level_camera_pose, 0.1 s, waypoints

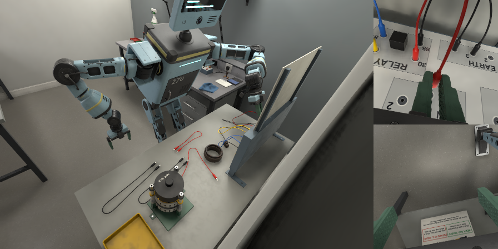R -351 847 746, 1 100 2, 72 -2 70, 110. L 488 583 803, 38 83 -41, 72 1 69, 10. Base. Camera 1563, 6 66 75, 100 -9 0
R412712437501600502572498570110 L622646451538583459572501569010 B500500500

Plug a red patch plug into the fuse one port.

R413712437 L625645447538583459572501569000
